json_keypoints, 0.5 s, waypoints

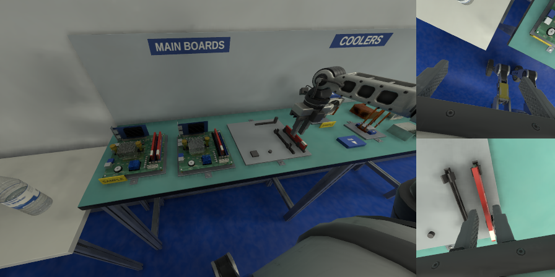R 370 -535 50, 0 0 -100, -23 -97 0, 23. L 403 330 234, 0 0 -100, 0 -100 0, 110. Base. Camera 116 -33 407, 68 -29 -68, -39 -92 0
{"right": {"points": [369.9, -535.2, 170.0, 375.0, -513.9, 50.1, 365.3, -555.8, 49.9]}, "left": {"points": [403.2, 330.3, 354.2, 403.2, 265.3, 234.3, 403.2, 395.3, 234.2]}, "base": [0.0, 0.0, 0.000]}

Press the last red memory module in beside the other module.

{"right": {"points": [370.3, -535.8, 156.4, 375.5, -514.4, 36.5, 365.8, -556.3, 36.4]}, "left": {"points": [403.3, 330.2, 354.3, 403.3, 265.2, 234.3, 403.3, 395.2, 234.3]}, "base": [-0.2, 0.0, 0.000]}
